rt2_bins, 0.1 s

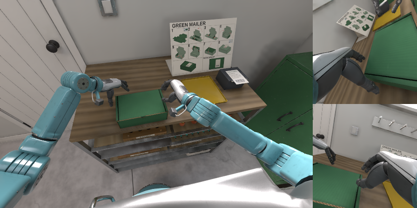R 490 -122 130, 47 44 -77, 88 -17 45, 34, tips 15 22 124, 21 70 126, 4 71 126. L 561 85 77, 9 -7 -99, -67 74 -11, 96, tips 15 9 124, 21 -103 125, 4 -104 125. Base. Camera 125 -15 546, 60 -12 -79, -20 -98 0

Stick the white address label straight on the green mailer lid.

0 131 110 130 127 120 123 173 128 128 128 128 126 128 128 128 128 124 127 132 124 131 132 0 128 128 128 128 128 128 128 128 128 128 128 128
